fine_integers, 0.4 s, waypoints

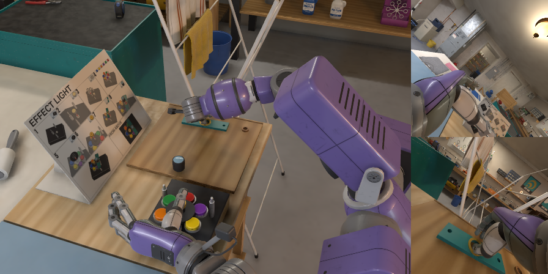R 625 -458 28, 0 -31 -95, 1 -95 31, 19, tips 15 31 124, 23 65 125, 6 64 125, -10 40 66. L 481 253 404, 47 -88 -8, -88 -47 -4, 96, tips 15 12 123, 21 -106 124, 4 -106 125, -13 -107 122. Base. Camera 210 722 986, 26 -72 -64, -94 -33 -1
62509,-45774,2767,28244,158,14,1894,1499,3071,12379,2341,6491,12533,642,6438,12480,-977,4047,6585,48145,25307,40443,16255,-10127,15315,9600,1503,1197,12309,2111,-10564,12424,396,-10617,12530,-1255,-10691,12154,0,0,0

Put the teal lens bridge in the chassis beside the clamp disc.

62608,-46022,2639,28921,338,29,2497,1510,2454,12585,2422,6470,12514,643,6374,12506,-975,4046,6594,48175,25257,40417,16254,-10131,15316,9600,1501,1196,12309,2112,-10563,12425,395,-10617,12530,-1257,-10691,12154,-4,6,0
